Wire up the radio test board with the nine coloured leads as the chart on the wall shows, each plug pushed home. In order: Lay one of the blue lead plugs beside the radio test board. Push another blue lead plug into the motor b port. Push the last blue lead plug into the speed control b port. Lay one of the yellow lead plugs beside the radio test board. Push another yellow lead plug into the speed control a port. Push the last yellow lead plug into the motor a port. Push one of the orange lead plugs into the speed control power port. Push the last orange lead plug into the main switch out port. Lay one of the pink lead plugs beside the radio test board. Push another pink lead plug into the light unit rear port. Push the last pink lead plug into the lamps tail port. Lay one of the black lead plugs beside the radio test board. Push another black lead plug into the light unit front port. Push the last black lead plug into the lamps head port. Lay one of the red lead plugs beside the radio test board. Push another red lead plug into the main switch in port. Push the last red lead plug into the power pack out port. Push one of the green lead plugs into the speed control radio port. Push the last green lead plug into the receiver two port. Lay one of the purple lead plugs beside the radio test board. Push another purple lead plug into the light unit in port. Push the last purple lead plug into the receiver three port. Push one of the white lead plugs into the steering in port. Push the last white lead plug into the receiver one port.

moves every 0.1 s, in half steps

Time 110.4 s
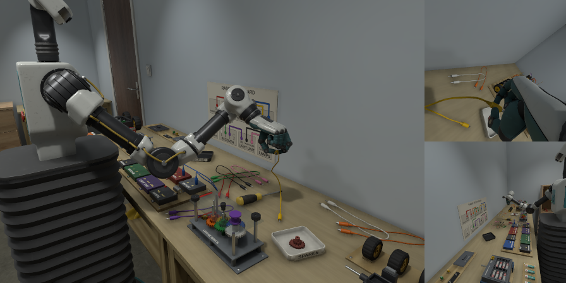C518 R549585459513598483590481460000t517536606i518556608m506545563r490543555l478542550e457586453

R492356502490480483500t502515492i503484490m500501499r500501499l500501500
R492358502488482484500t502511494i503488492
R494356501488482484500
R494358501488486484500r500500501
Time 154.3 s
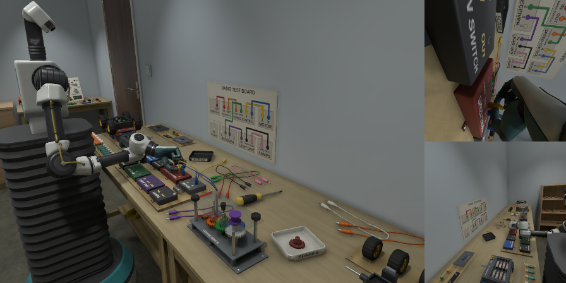C518 R462625526554553435580493560000t516536606i518557609m506546563r490543556l478542551e351604499

Rt500498500i500502500
Rt501496500i500504500
Rt501494501i500507499m500499503r500499502l500499501
Rt501495500m500498507r500498506l501497503
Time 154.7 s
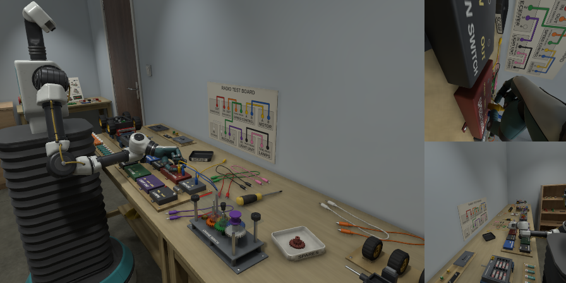C518 R462625526554554435580493560009t517530607i518563608m506545564r490543557l478542551e351605500

Rt500499500i499503500m500498507r500499504l501497504
Ri499500500m500499507r500497504l501499505
Rm500500505r500498504l500500504
R500496500r500499505l500499503
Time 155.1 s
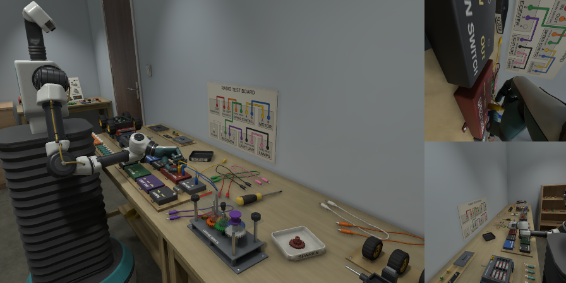C518 R462625526554554435580493560008t517530607i517564608m506543573r490540563l479539557e351605500

Rl500500502
R500496500l500500502
Rm500500501
hold
hold
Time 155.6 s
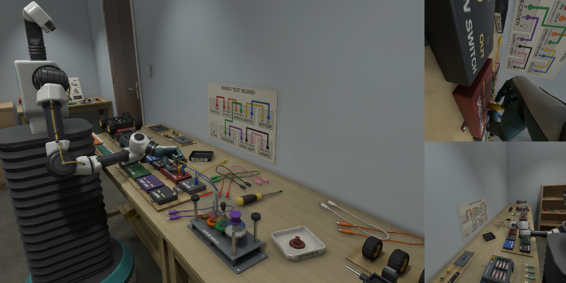C518 R462625526554554435580493560008t517531607i517564608m506543574r490540566l478539559e352604499

R487480515
R476462529
R473436533
R479416526499502498500
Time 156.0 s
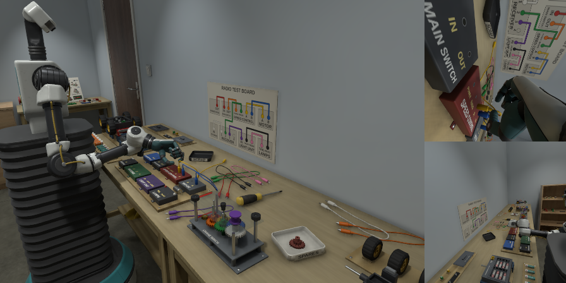C518 R458616531554554435580493560008t517531607i517564608m506543574r490540566l478539559e350606503

R490402516501504497500
R498400510504504498500
R512402512512504501500
R527410518522508505500
